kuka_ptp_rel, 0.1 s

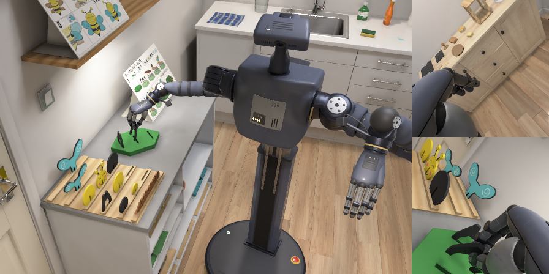R joints -56 11 74 91 107 -48 -68, 46 -667 112, 30 -18 -94, 84 -41 35, 2, tips 16 37 125, 21 55 126, 4 54 125, -13 52 122, -28 51 110. L joints 56 79 -17 125 83 -98 38, 422 358 457, 0 0 -100, -100 0 0, 96, tips 15 12 123, 21 -106 124, 4 -106 125, -13 -107 122, -28 -104 102. Torso joints 790. Base. Camera 1286 347 1223, -71 -36 -60, -46 89 2

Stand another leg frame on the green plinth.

R: PTP_REL {A1 0.35, A2 -0.19, A3 -0.15, A4 -0.54, A5 0.16, A6 -0.11, A7 -0.83}
R: GRIP(0.0)
